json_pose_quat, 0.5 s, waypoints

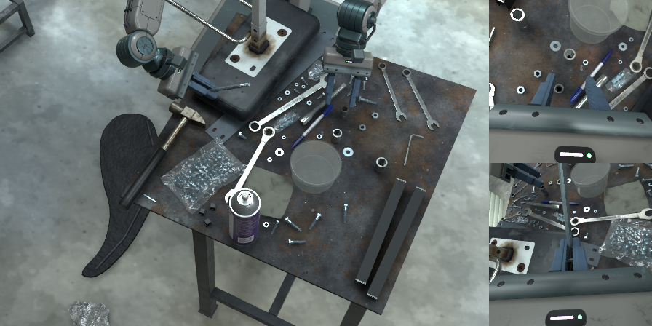R 666 139 146, -24 74 -62, 97 13 -22, 6. L 513 403 85, 55 16 -82, 36 -93 5, 46. Camera 1512 605 1671, -42 -19 -89, -44 90 2
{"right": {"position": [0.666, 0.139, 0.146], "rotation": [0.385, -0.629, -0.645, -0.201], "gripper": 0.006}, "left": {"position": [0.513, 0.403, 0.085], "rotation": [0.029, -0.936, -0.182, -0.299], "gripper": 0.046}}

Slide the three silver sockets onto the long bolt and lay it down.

{"right": {"position": [0.666, 0.139, 0.147], "rotation": [0.385, -0.629, -0.645, -0.202], "gripper": 0.000}, "left": {"position": [0.502, 0.419, 0.066], "rotation": [0.055, -0.941, -0.184, -0.279]}}
